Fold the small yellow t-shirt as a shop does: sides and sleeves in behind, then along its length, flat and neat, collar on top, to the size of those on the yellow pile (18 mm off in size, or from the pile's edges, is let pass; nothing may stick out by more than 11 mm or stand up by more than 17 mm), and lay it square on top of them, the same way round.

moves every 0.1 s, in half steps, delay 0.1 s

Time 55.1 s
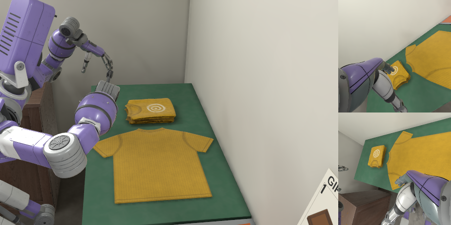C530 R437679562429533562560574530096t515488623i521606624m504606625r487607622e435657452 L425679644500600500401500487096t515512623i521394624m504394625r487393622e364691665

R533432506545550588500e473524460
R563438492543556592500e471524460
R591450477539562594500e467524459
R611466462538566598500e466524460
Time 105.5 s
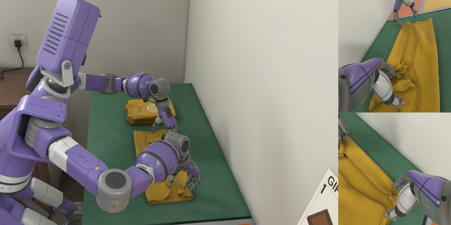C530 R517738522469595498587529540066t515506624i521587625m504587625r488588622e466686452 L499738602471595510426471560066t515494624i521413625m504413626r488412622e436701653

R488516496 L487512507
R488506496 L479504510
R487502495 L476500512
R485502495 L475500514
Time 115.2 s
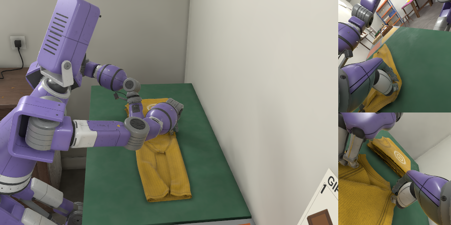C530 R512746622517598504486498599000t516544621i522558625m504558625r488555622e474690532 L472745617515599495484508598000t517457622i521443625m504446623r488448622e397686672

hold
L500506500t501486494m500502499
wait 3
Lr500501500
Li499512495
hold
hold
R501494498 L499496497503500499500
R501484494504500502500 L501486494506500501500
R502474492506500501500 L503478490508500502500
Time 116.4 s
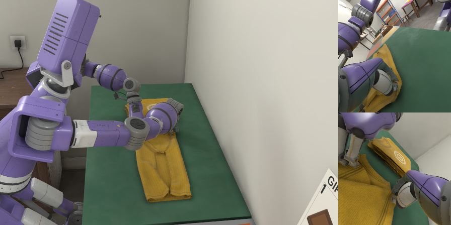C530 R512745622517598504486498599000t516544621i521558625m504558625r488554622e475690532 L472745617515599495484507598000t517457622i521443625m504447623r488449622e397686672

R501472489508500502500 L502472487509500500500
R502470487508500502500r500499500 L501470485511500501500m501502500
R502470483509500500500e516490463 L502468483511500501500
R504470479511500501500e518482455 L503470477511500501500
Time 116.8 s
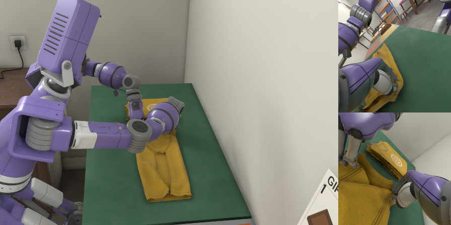C530 R512740620516598509486493599000t516544621i521558625m504556624r488554622e477689526 L472740615514599502484501599000t517457622i521443625m504447623r488449622e399686672

R505472473510500503500t501511496 L503472472513500502500t501485494
R506474467510500503500 L504474466513500502500
R507474461511500501500 L506474462513500502500m500502499
R507478456511500501500t501512495 L507478456513500502500i499513495
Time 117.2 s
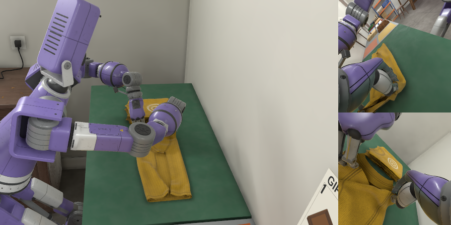C530 R513733614515597516486486598000t516545621i521558625m504556624r488553622e481687516 L473733610513599510484492598000t517457622i521443625m505447624r488449622e405689670

R508482454512500504500 L506480454513500502500
R509486455512500504500i499488496 L508484454513500502500
R507492456510500503500 L507490456513500502500
R507492456509500500500m500496499 L508492454511500501500m500503499
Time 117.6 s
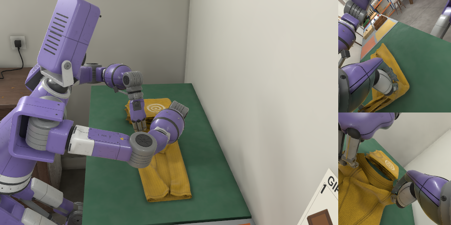C530 R514730606514596523487479597000t516545621i521558625m504556624r488553622e482689504 L474730602512598518484484597000t517457622i521443625m504447624r488449622e417694666

R507494456508500502500 L507494456511500501500
R507494456508500502500r500499500 L507494456510500503500
R506496458508500502500m500496498e495508457 L507496456510500503500
R507498461508498502500i499488496e493506461 L506496458509500500500
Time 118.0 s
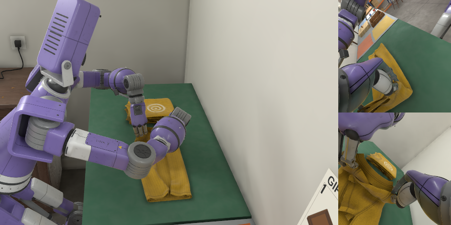C530 R516728596513594530487471595000t516545621i521558625m504556624r488553622e481692494 L475728592511596527484475595000t517457622i521443625m504447624r488449622e429698659

R506498462508498502500 L506496462509500500500
R507498465506500501500t501513495 L505498464508502502500
R506500467506500501500 L504500466506502501500
R505500473i500488495 L506498471506500501500
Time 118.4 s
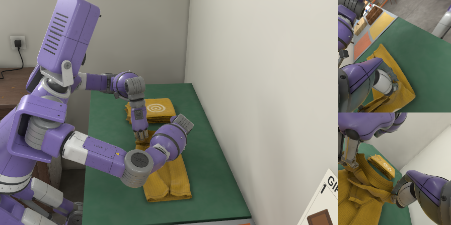C530 R517727588513593536487466593000t516544622i521558625m504555624r488553622e479693486 L476727584510594533485468594000t517457622i521443625m504447624r488449622e439700651

R503500477504500502500i500487495m501496498r500499500 L503500477506500501500
R503500486 L503500486
hold
hold
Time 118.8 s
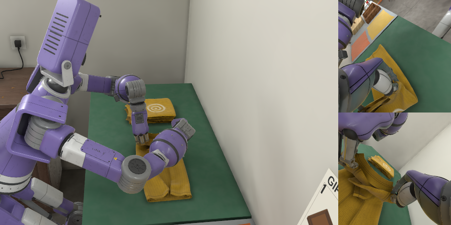C530 R518727584512592538487463592000t516545622i522558625m504555624r488552622e478695482 L477727579509592537485465592000t517457622i521443625m504447624r488449622e444700646

R499500502
hold
hold
R500502491503500499500 L500502491502500501500
R503502481504500500500 L502502483504500500500
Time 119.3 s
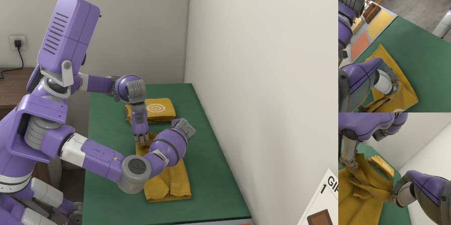C530 R517727584512592538487463592000t516545622i522558625m504555624r488552622e478695482 L477727579509592537485465592000t517457622i521443625m504447624r488449622e444700646

R505504473504500500500 L504504475506500501500
R506506471504500500500 L506504471506500501500
R504506471506500501500 L505504469506500501500
R506506467508500502500 L504504466509500500500e532492464
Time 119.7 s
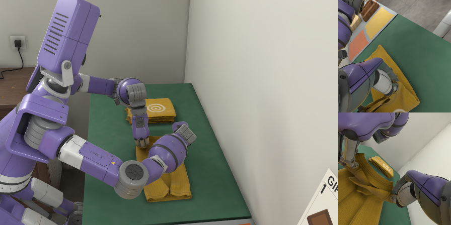C530 R518728579512590541487460591000t516545622i522558625m504555624r488552622e476697478 L478728574509591540485461591000t517457622i521443625m504447624r488449622e449701641

R506506462508500502500 L506506462509500500500e535482466
R507506461506500501500 L507506461509500500500e536474465
R507506461506500501500 L506506458510500503500e534482459
R507508456508500502500t501513494 L507506456511500501500e533488449
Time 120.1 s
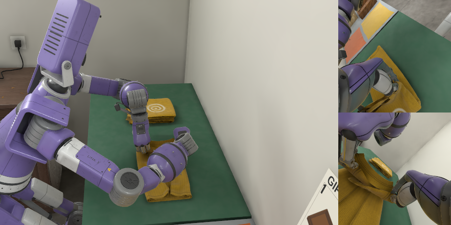C530 R519729571511588546487455588000t516545622i522558625m504555624r488552622e473700473 L479729566508588547485454588000t517457622i521443625m504448624r488449622e456698634

R508508454510500503500 L508508454511500501500e533482449
R508508454508500502500 L508508454511500501500e532472451
R508508454508500502500 L507506452511500501500r500501500e531474444
R508506453509500500500 L507506452511500501500e527474442
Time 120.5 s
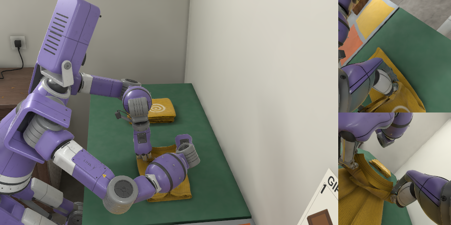C530 R521730563510585551488450586000t516545622i522558625m504555624r488552622e469703467 L480730558507584553486448584000t517457622i521443625m504448624r488449622e463693623

R508508453508500502500 L507506452513500502500e527466442
R508506453508500502500 L508506453513500502500e525460438
R508506454508500502500 L508508453513500502500e520464438
R508508454508500502500 L508508454511500501500e514476438
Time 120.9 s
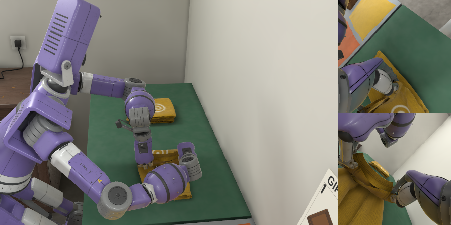C530 R522731552509582557488444582000t516545622i522558625m504555624r488552622e465706463 L482731547506578562487439578000t517457622i521443625m504448624r488450622e468686610

R508510454508500502500 L506508454511500501500e510486436
R508508457506500501500 L507508456511500501500e507482438
R507510461506500501500 L507510459511500501500e505476437
R506510462508500502500 L507510461511500501500e500480442
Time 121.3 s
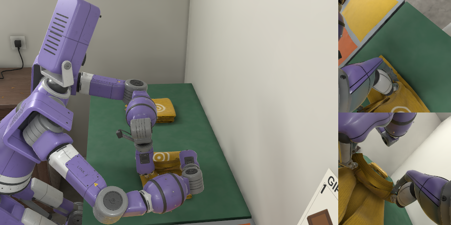C530 R524733544509579561489440579000t516545622i522558625m504555624r488552622e462707460 L483733539505573568487433573000t517457622i521443625m504448624r488450622e471682597

R505512464508500502500 L505512464511502501500
R506510467506500501500 L506510467511502501500
R504512471506500501500 L505510469509500500500
R505510473506500501500 L506510471508500502500
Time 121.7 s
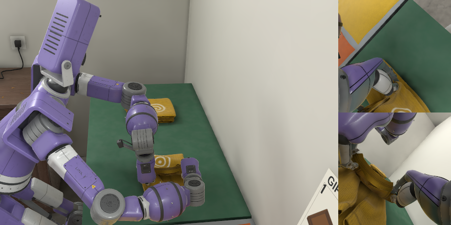C530 R525735535508575566489435575000t516545622i522558625m504555624r488552622e460709459 L485735531504567574488426567000t517457622i521443625m504448624r488450622e470680584

R506510476504500500500 L504510475506500501500
R504508479504500500500 L502508479506500501500e490512466
R502506487
R500502496 L500502496
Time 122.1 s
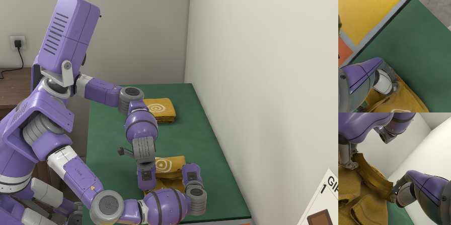C530 R526737531508572569489432573000t516545622i522558625m504555624r488552622e459710459 L485737526503563578489423563000t517457622i521443625m504448624r488450622e468681575

hold
hold
hold
hold
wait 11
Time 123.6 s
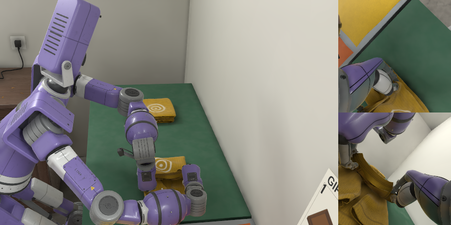C530 R526737530508572569490432573000t516545622i522558626m504555624r488552622e459710459 L485737526503563578489423563000t517457622i521443625m504448624r488450622e468681575

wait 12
R502500501 L501500503 B500499501
R502500501500502500500 L502500505500502500500 B499496503
R503500504e500494496 L502500505 B497492506
R501500503500504500500 L502500505500504500500 B496490508
R502500501 L502500505 B496490508
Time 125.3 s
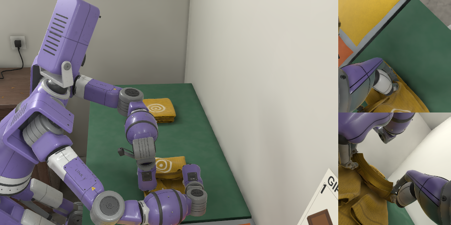C530 R526737531508572569489432573000t516545622i522558626m504555624r488552622e460710458 L486737526503563578489423563000t517457622i521443625m504448624r488450622e468681575

R501500503500502500500 L503500508500502500500 B497492506
R503500504
L499500502 B500499501
L499500502 B500499501
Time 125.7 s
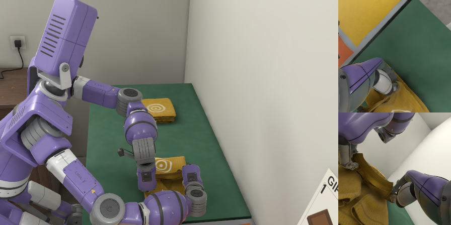C530 R526737530508572569489432573000t516545622i522558626m504555624r488552622e460710455 L486737525503563578489423563000t517457622i521443625m504448624r488450622e467681574

L501500503 B499498502
R500500500500502500500 L499500502502502501500 B499497502
L499500502 B499497503
R501500503 L500500504500502500500 B499496504
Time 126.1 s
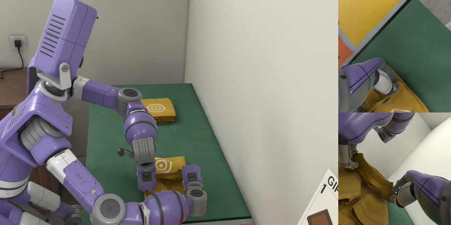C530 R526737530508572569490432573000t516545622i522558626m504555624r488552622e460710455 L485737525504563578489423562000t517457622i521443625m504448624r488450622e467682574

R504500502500502500500 L502500505 B498495504
R504500502 L502500505500502500500 B498493504
R502500501500502500500 L502500505 B497493505
R501500503500504500500 L502500505500502500500 B497492506
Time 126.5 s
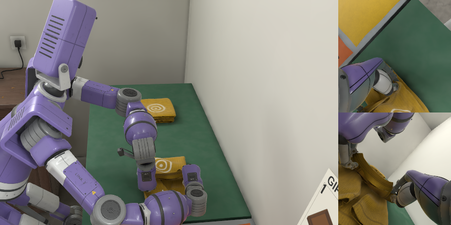C530 R526737530508572569489432573000t516545622i522558626m504555624r488552622e461710454 L485737525504563578489423563000t517457622i521443625m504448624r488450622e466682574

R500500504 L501500507500504500500 B497492507
R501500503500502500500 L501500507 B497491507
R504500502500504500500 L503500508500502500500 B497491507
R504500505 L503500508500502500500 B497491508
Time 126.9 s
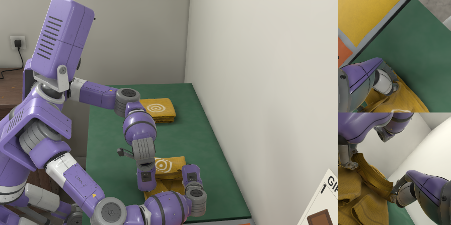C530 R526737530508572568490432573000t516545622i522558626m504555624r488552622e462710451 L485737525504563578489423563000t517457622i521443625m504448624r488450622e465681574

R502500505500504500500 L503500508500504500500 B497490508
R502500505 L502500510 B496490508
R504500502500504500500 L503500508500504500500 B496489508
R503498504 L503500508 B496489509
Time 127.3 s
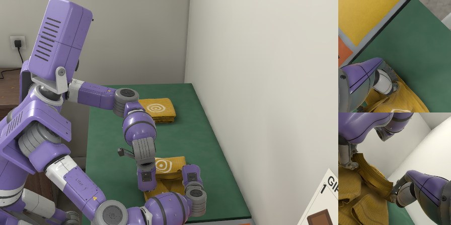C530 R526737530508572568490432573000t516545622i522558626m504555624r488552622e462711449 L485737525503563578489423563000t517457622i521443625m504448624r488450622e464681573

R503500504500504500500 L502500510500504500500 B497489509
R503500504 L502500510 B497490508
R503500504500504500500 L502500510500504500500 B496490508
R502500505 L503500508 B496490508
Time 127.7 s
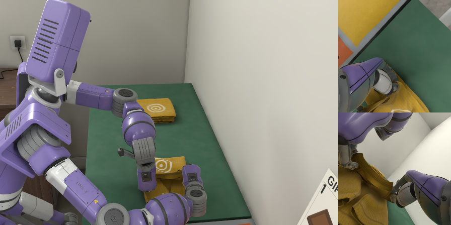C530 R526737530508573568490432573000t516545622i522558626m504555624r488552622e464711446 L486737525504563578489423563000t517457622i521443625m504448624r488450622e462681573

R503500504500504500500 L501500507500502500500 B497490508
R503500504 L503500508500504500500 B497491507
R503500504500504500500 L503500508 B497491507
R500500504 L501500507500502500500 B497491507
